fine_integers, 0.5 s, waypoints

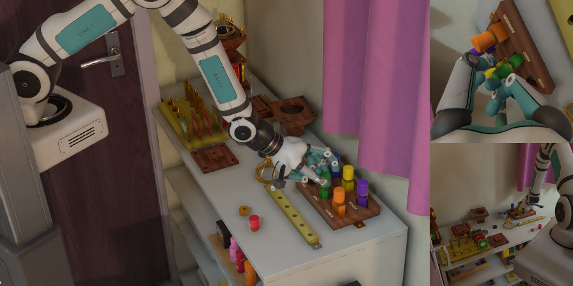R 511 -476 87, 50 -55 -67, 57 79 -23, 31, tips 0 -27 147, -22 7 87, -9 -14 111, -16 22 147, -39 -13 146. Base. Camera -594 -1286 1115, 57 61 -55, 69 -72 -8
51078,-47558,8716,6162,22969,-5773,3086,0,-2665,14669,-2153,734,8714,-935,-1413,11135,-1580,2151,14680,-3868,-1299,14645,0,0,0

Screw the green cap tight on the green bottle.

51085,-48015,8705,-802,23171,-2757,3270,0,-2658,14670,-2013,655,9335,-1150,-1644,10477,-1581,2138,14684,-3862,-1301,14640,3,1,0
